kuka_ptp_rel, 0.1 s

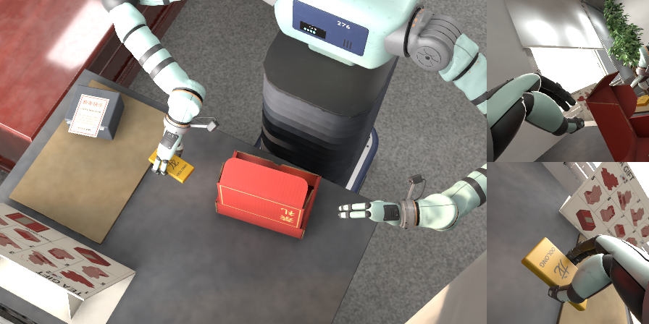R joints 71 70 -79 122 62 -83 115, 489 -230 891, 1 0 -100, 99 -17 1, 45, tips 12 12 104, 17 69 105, 3 70 105. L joints 17 72 -18 111 -30 36 102, 460 216 1021, 19 -79 -58, -55 40 -73, 22, tips 13 -22 105, 18 -56 106, 4 -57 105. Torso joints 246. Base. Camera 1030 250 2420, -37 -19 -91, -45 89 0

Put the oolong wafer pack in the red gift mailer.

R: PTP_REL {A1 1.03, A2 -1.49, A3 -0.50, A4 3.49, A5 1.68, A6 -4.75, A7 4.89}
R: GRIP(29.7)
L: GRIP(21.7)
